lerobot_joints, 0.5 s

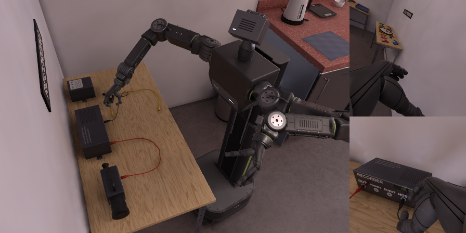R joints 97 72 -121 96 -98 19 -126, 565 -342 115, 12 48 -87, 97 -24 0, 14, tips 14 21 90, 14 58 91, 5 37 62, -8 33 55, -18 33 50. L joints 55 114 -34 141 -124 61 -25, 437 404 423, 88 -29 -38, -25 -95 16, 81, tips 13 10 103, 18 -89 104, 3 -89 105, -11 -90 102, -24 -88 86. Torso joints 776. Base. Camera 865 703 1168, -38 -57 -73, -85 52 3
{"right_j1.pos": 96.8, "right_j2.pos": 72.2, "right_j3.pos": -121.2, "right_j4.pos": 95.7, "right_j5.pos": -98.3, "right_j6.pos": 19.1, "right_j7.pos": -126.2, "right_grip.pos": 18, "right_thumb_x.pos": 13.6, "right_thumb_y.pos": 20.7, "right_thumb_z.pos": 90.1, "right_index_x.pos": 14.3, "right_index_y.pos": 58.3, "right_index_z.pos": 91.5, "right_middle_x.pos": 5.5, "right_middle_y.pos": 36.7, "right_middle_z.pos": 62.4, "right_ring_x.pos": -8.4, "right_ring_y.pos": 33.4, "right_ring_z.pos": 55.4, "right_little_x.pos": -18.0, "right_little_y.pos": 32.7, "right_little_z.pos": 50.0, "left_j1.pos": 54.9, "left_j2.pos": 113.9, "left_j3.pos": -34.4, "left_j4.pos": 140.7, "left_j5.pos": -124.5, "left_j6.pos": 61.0, "left_j7.pos": -24.8, "left_grip.pos": 100, "left_thumb_x.pos": 12.6, "left_thumb_y.pos": 10.3, "left_thumb_z.pos": 103.3, "left_index_x.pos": 17.8, "left_index_y.pos": -89.0, "left_index_z.pos": 104.3, "left_middle_x.pos": 3.3, "left_middle_y.pos": -89.5, "left_middle_z.pos": 105.3, "left_ring_x.pos": -10.6, "left_ring_y.pos": -90.1, "left_ring_z.pos": 102.1, "left_little_x.pos": -23.6, "left_little_y.pos": -87.9, "left_little_z.pos": 85.7, "t1.pos": 775.7, "forward.pos": 0.0, "left.pos": 0.0, "turn_left.pos": 0.0}

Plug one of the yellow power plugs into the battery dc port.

{"right_j1.pos": 96.8, "right_j2.pos": 71.4, "right_j3.pos": -121.2, "right_j4.pos": 95.6, "right_j5.pos": -99.8, "right_j6.pos": 19.5, "right_j7.pos": -124.3, "right_grip.pos": 18, "right_thumb_x.pos": 13.7, "right_thumb_y.pos": 20.6, "right_thumb_z.pos": 90.1, "right_index_x.pos": 13.6, "right_index_y.pos": 58.0, "right_index_z.pos": 92.0, "right_middle_x.pos": 4.7, "right_middle_y.pos": 36.2, "right_middle_z.pos": 62.2, "right_ring_x.pos": -8.5, "right_ring_y.pos": 33.6, "right_ring_z.pos": 54.9, "right_little_x.pos": -17.8, "right_little_y.pos": 32.7, "right_little_z.pos": 50.1, "left_j1.pos": 54.8, "left_j2.pos": 113.9, "left_j3.pos": -35.6, "left_j4.pos": 139.6, "left_j5.pos": -124.9, "left_j6.pos": 59.7, "left_j7.pos": -25.2, "left_grip.pos": 100, "left_thumb_x.pos": 12.6, "left_thumb_y.pos": 10.3, "left_thumb_z.pos": 103.3, "left_index_x.pos": 17.8, "left_index_y.pos": -89.0, "left_index_z.pos": 104.3, "left_middle_x.pos": 3.3, "left_middle_y.pos": -89.5, "left_middle_z.pos": 105.3, "left_ring_x.pos": -10.6, "left_ring_y.pos": -90.1, "left_ring_z.pos": 102.1, "left_little_x.pos": -23.6, "left_little_y.pos": -87.9, "left_little_z.pos": 85.7, "t1.pos": 775.7, "forward.pos": -47.1, "left.pos": -96.8, "turn_left.pos": 0.5}
